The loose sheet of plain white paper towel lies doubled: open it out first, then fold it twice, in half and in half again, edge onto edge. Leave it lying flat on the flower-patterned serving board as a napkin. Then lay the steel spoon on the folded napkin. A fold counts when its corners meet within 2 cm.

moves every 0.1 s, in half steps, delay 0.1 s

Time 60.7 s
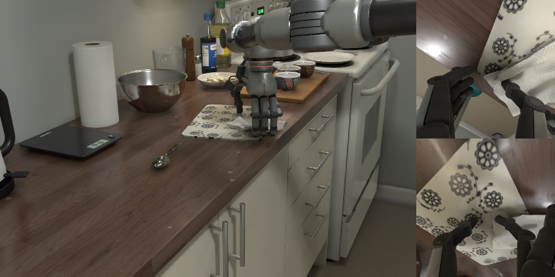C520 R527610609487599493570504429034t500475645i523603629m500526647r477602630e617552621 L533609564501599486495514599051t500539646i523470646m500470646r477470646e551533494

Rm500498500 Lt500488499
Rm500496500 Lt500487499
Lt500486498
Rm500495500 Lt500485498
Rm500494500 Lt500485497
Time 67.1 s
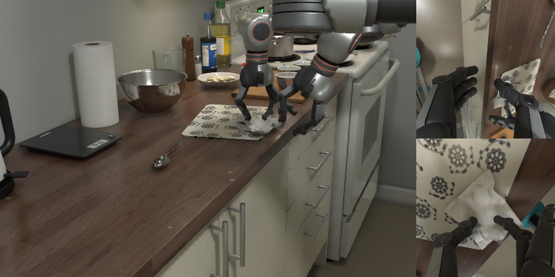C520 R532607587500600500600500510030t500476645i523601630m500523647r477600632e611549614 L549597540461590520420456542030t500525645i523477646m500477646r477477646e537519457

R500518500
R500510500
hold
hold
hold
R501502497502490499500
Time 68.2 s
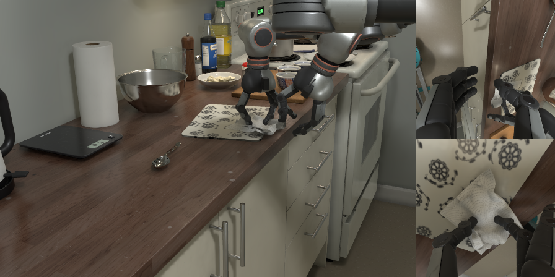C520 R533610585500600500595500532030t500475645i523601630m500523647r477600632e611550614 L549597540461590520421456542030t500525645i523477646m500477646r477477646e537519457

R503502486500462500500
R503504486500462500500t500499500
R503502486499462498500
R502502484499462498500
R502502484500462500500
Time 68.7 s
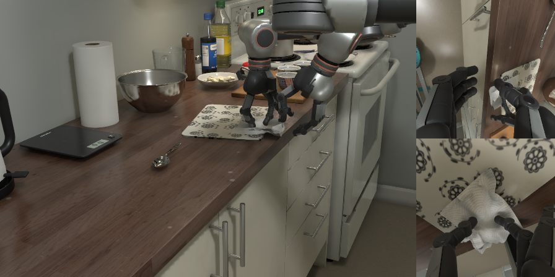C520 R534610581501600500578499563031t500475645i523601630m500524647r477600632e610550613 L549597540461590520421456542030t500525645i523477646m500477646r477477646e537519457

R502502484500462500500t500499500
R501502487500462500500
R501502487500464500500
R502502488500472500500m500499500e500506494
R501502493500480500500t500499500
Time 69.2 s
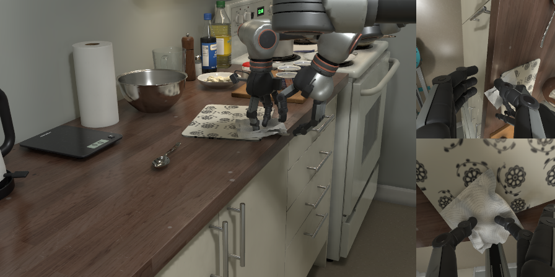C520 R534610577500600500553499585031t500475645i523601630m500524647r477600632e609549612 L549597540461590520421456542030t500525645i523477646m500477646r477477646e537519457

R501502497500488500500
Rt500499500
R500502500
hold
L500502504
L504506524
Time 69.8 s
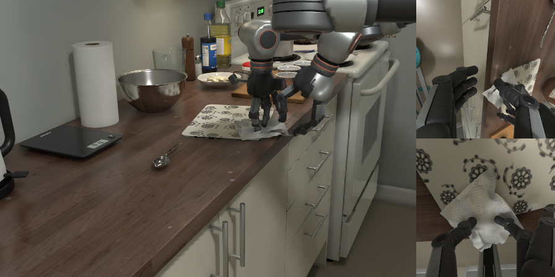C520 R534610577500600500546500589031t500474645i523601630m500523647r477600632e609550611 L549597541461590520421456542030t500525645i523478646m500477646r477477646e537519457

L509512548
L512518569
L512520580
Rt500500501 L513520577
L512522569
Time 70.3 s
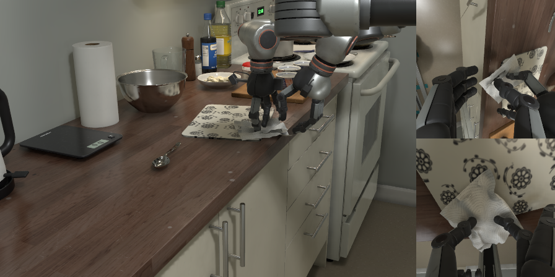C520 R534610577500600500546500589031t500474645i523601630m500523646r477600632e609550611 L552601556461590520420457542030t500525645i523478646m500477646r477477646e540523471

L508524549503500501500
L503528527
L498530512
L497530503
L496520502
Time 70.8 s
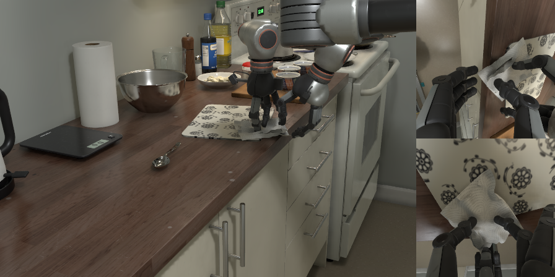C520 R534610577500600500546500589031t500475645i523601630m500523646r477600632e609550611 L553608566461590520420456542030t500525645i523478646m500477646r477477646e544529481

hold
hold
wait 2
Rt500500499 L500506500
L502512499
L504514498
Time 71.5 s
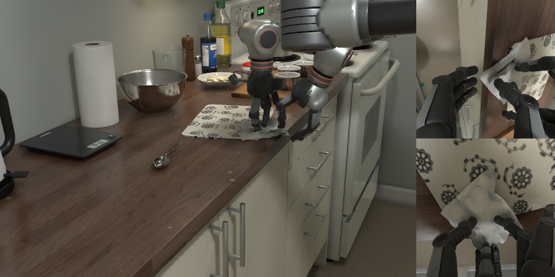C520 R534610577500600500546500589031t500475645i523601630m500523647r477600632e609550611 L552610566461590521421456542030t500525645i523478646m500477646r477477646e544531481

L506512498
Rt500501500m500501500 L505510496
L505510496
L504506498
hold
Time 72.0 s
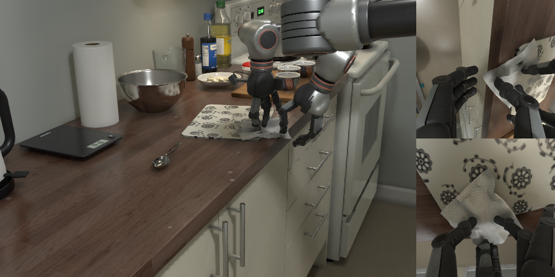C520 R534610577500600500546500589030t500475644i523601630m500523646r477600632e609550611 L554614565461590521421456542030t500525645i523478646m500477646r477477646e544533482

R500502500t500500501
L500500500
Rm500501501
hold
L502502499499500498500
L504508498
Rt500499500 L506512498e502500506
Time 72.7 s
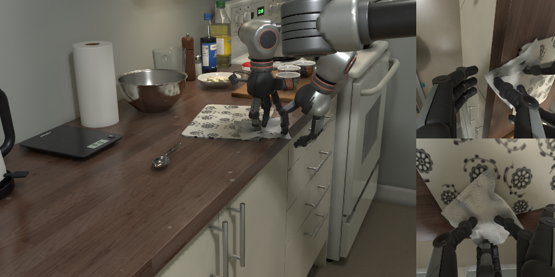C520 R534610577500600500546500589030t500475645i523601630m500524647r477600632e609550611 L555614565462590520420457542030t500525645i523478646m500477646r477477646e545533482

L506512498
L506512498
L503514497
Rm500501499 L501514497t500498500
hold
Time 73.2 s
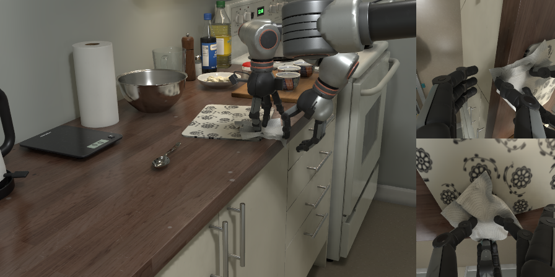C520 R534610576500600500546500589030t500475645i523601630m500523647r477600632e609550611 L556617564461590521420456542031t500526645i523478646m500477646r477477646e545534482

Rm500501500
Rt500498500
hold
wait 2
L504502498
Rt500499501 L509502496498500501500t500501500
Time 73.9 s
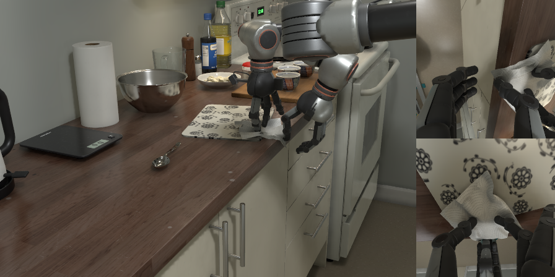C520 R534610577500600500546500589031t500475645i523601630m500524646r477600632e609550611 L556618564462590520420457542030t500524645i523478646m500477646r477477646e545535482

L513502495
L515498494
Rm500500501r500504496 L515494494
L509486496
L506480498
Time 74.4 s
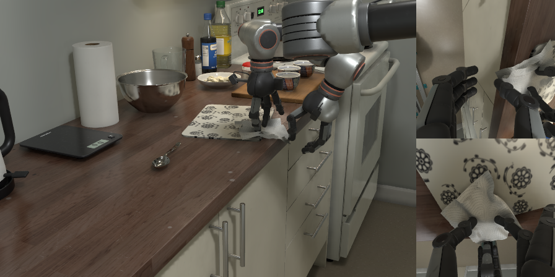C520 R534610577500600500546500589031t500475645i523601630m500524647r477600632e609550611 L559617562461590520420457542030t500525645i523478646m500477646r477477646e545534483

L500476500
L491476504
L485478506
L489488505
Rm500500499
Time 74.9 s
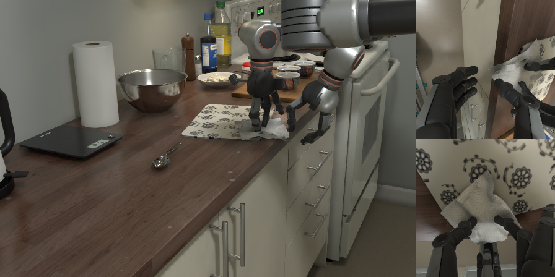C520 R534610577500600500546500589031t500475645i523601630m500523647r477600632e609550611 L558611563461590520421457542030t500525645i523478646m500477646r477477646e544531482

hold
hold
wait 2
L486500508503500501500
L473500513
L473506513
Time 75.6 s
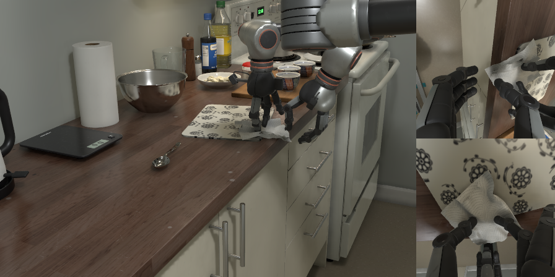C520 R534610577500600500546500589030t500475645i523601630m500523646r477600632e609550611 L556611564461590521421456542031t500525645i523478646m500477646r477477646e544531482

Rt500498500m500500501 L480514510
L490516502
L498512494
L502508490
Rt500499500m500501500 L504506490
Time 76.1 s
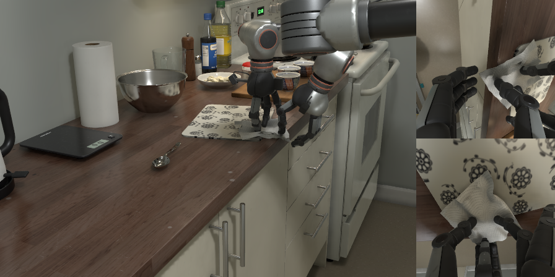C520 R534610577500600500546500589031t500474645i523601630m500523647r477600632e609550611 L553614565461590521421456542031t500525645i523478646m500477646r477477646e544533481

L504506490
L505506491
L505506491
L504506490
Rm500501500
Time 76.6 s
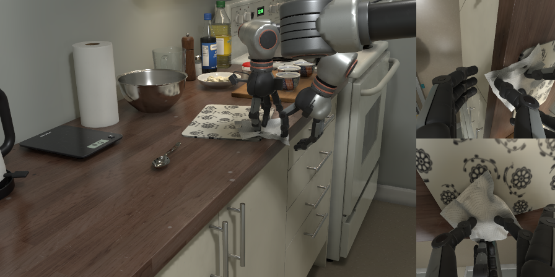C520 R534610577500600500546500589031t500474645i523601630m500523646r477600632e609550611 L554615562461590521421456542031t500525645i523478646m500477646r477477646e544533480

L501502497
hold
Rt500500501
hold
L503504497
L507506495
L507508495499500498500
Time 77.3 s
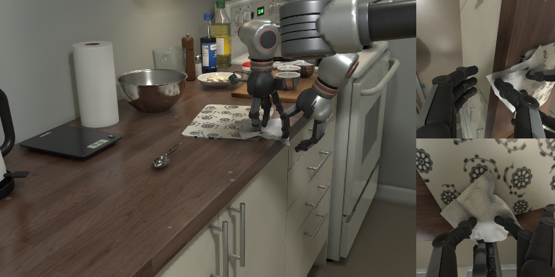C520 R534610577500600500546500589031t500475645i523601630m500524646r477600632e609550611 L555616561461590521421456542031t500525645i523478646m500477646r477477646e544534479

L507510495
L506510493
L506510493
L507510495e502500504
L508512494
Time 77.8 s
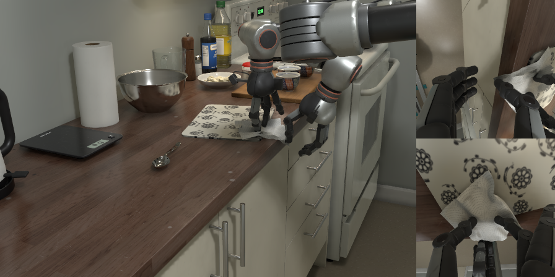C520 R534610577500600500546500589031t500475645i523601630m500524646r477600632e609550611 L557618560462590521420456542031t500525645i523478646m500477646r477477646e544535479

L512510493
L516506491
L517492493
L514482496
Rt500499499 L506474504
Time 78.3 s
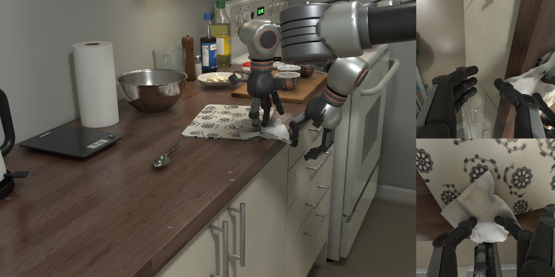C520 R534610576500600500546500589031t500475645i523601630m500524646r477600632e609550611 L560619558462590521420456542031t500525645i523478646m500477646r477477646e544535479

L498470512
L494470518
L491474519
Rm500499500r500503498 L492484512
Rt500502500i500499500m500495499r500501499
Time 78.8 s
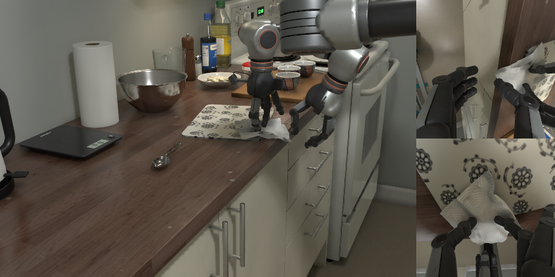C520 R534610577500600500546500589031t500474644i523601630m500524646r477600632e609550611 L560612561462590520420457542031t500525645i523478646m500477646r477477646e544532480

Ri500498502r500499501
Ri500497503r500496503
Rt500503500i500498501r500495504
Rt500502500r500497503
Rr500497502
